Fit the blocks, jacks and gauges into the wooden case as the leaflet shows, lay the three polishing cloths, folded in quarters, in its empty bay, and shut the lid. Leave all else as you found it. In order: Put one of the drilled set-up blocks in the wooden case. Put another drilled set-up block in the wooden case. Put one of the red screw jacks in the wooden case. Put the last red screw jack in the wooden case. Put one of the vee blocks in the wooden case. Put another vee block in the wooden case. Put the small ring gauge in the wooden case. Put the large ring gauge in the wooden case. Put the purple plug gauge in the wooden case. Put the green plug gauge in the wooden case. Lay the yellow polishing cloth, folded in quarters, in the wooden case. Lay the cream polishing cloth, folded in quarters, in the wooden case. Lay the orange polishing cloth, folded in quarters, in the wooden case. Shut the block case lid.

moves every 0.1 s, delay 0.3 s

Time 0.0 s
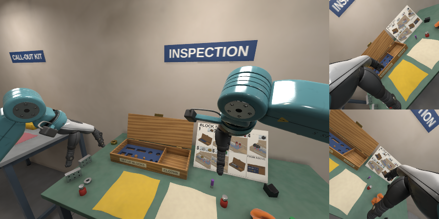C518 R539563326500600500545500589096t515488623i521606624m504606625e587529262 L432574344500600500455500411096t515512623i521394624m504394625e383577290 E527518

hold
B501502500
B503507501
B505515503
B508523504
B510530505
B512537506
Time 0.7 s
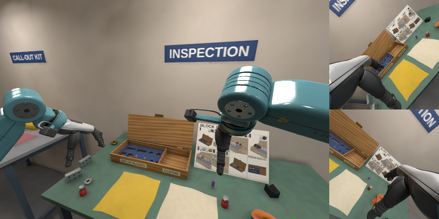C518 R539563326500600500545500589096t515488623i521606624m504606625e586529263 L432573344500600500455500411096t515512623i521394624m504394625e382577291 E527518

B515543508
B517548509
B518553509
B519557509
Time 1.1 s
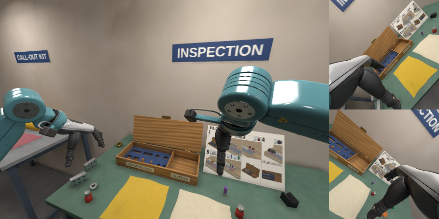C518 R539563326500600500545500589096t515488623i521606624m504606625e587529263 L432573344500600500455500411096t515512623i521394624m504394625e382577291 E527518

B520561510
B522563511
B522565512
B522566512
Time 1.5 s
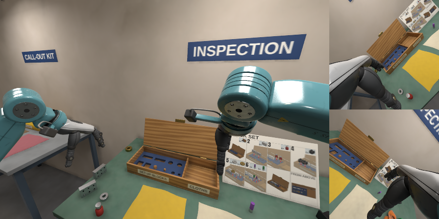C518 R539563326500600500545500589096t515488623i521606624m504606625e587529262 L432574344500600500455500411096t515512623i521394624m504394625e383577291 E527518

B522567511
B523566511
B522564511
B521561511
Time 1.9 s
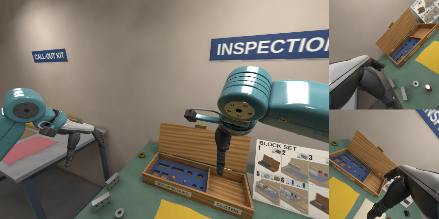C518 R539563326500600500545500589096t515488623i521606624m504606625e587529262 L432574344500600500455500411096t515512623i521394624m504394625e383577290 E527518

B519558510
B518554510
B517549509
B515544508
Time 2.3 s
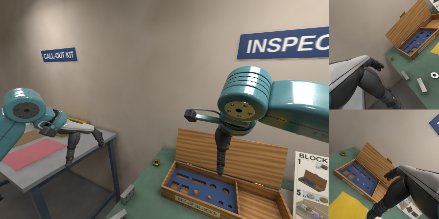C518 R539563326500600500545500589096t515488623i521606624m504606625e587529262 L432574344500600500455500411096t515512623i521394624m504394625e383577290 E527518

B513538506
B511531505
B509524504
B506517503
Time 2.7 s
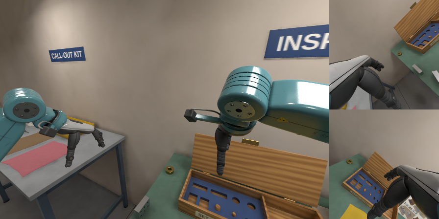C518 R539563326500600500545500589096t515488623i521606624m504606625e587529262 L432574344500600500455500411096t515512623i521394624m504394625e383577290 E527518

B503510502
hold
hold
hold
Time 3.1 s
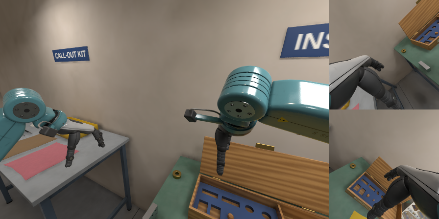C518 R539563326500600500545500589096t515488623i521606624m504606625e587529262 L432574344500600500455500411096t515512623i521394624m504394625e383577290 E527518

hold
hold
hold
hold
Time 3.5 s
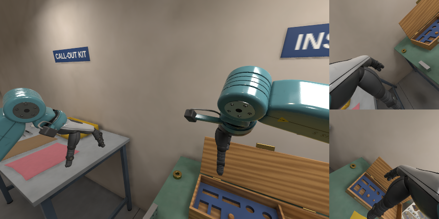C518 R539563326500600500545500589096t515488623i521606624m504606625e587529262 L432574344500600500455500411096t515512623i521394624m504394625e383577290 E527518

hold
R500504500e500502500 L500504500e502505502
R500511501e501507500 L500511501e504515504
R501519501e502513501 L501519501e505524506
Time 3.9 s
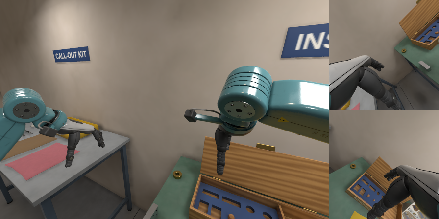C518 R539563326500600500545500589096t515488623i521606624m504606625e587529262 L432574344500600500455500411096t515512623i521394624m504394625e383577290 E527518

R501525501e503519502 L501525501e506531506
R500529501e504522503 L500529501e507534505
R500528501e503522504 L500528501e506532504
R500523500e503520504 L500524500e505528505
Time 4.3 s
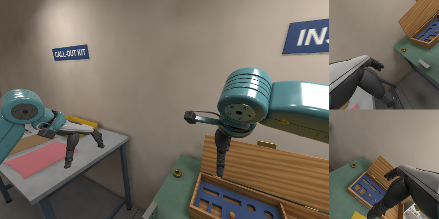C518 R538564325500600500545500589096t515488623i521606624m504606625e587528261 L431574343500600500455500411096t515512623i521394624m504394625e384580291 E527518

R500521499e503520504 L500521499e505526506
R500520499e503519504 L500520499e505525506
R500516499e502516503 L499516499e503521507
Re501509501 L499508499e502512506
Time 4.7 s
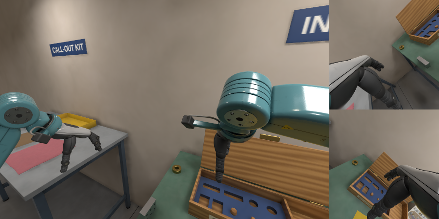C518 R537565322500600500545500589096t515488623i521606624m504606625e587527260 L430575340500600500455500411096t515512623i521394624m504394625e385583290 E527518

R499501499
hold
hold
hold
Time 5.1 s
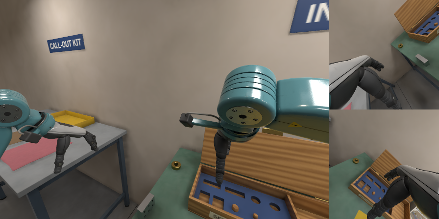C518 R536563319500600500545500589096t515488623i521606624m504606625e586525258 L429573338500600500455500411096t515512623i521394624m504394625e385583290 E527518

hold
E494512
E481539
E466571
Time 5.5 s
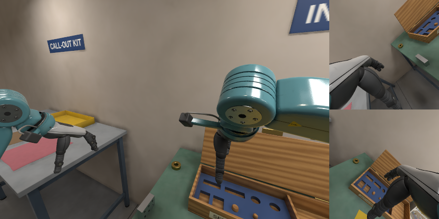C518 R536563320500600500545500589096t515488623i521606624m504606625e587525259 L429573338500600500455500411096t515512623i521394624m504394625e385583290 E527518

E455595
E453599
E461581
hold
